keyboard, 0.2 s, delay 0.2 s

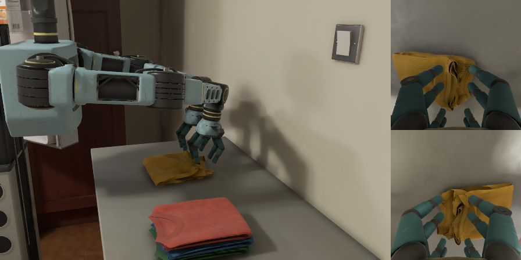R 37 441 1088, -15 99 -3, -92 -15 -37, 45, tips 19 -31 131, 19 31 131, -19 30 131, -19 -30 131. L -6 442 1199, -13 99 -8, 92 15 37, 45, tips 19 31 132, 19 -31 132, -19 -30 131, -19 31 131. Base. Camera 1292, 1 30 95, 100 -2 0

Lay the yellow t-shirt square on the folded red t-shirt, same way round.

R> a6 r13 s3 i1 e1 l2 L> a6 r13 s3 l2
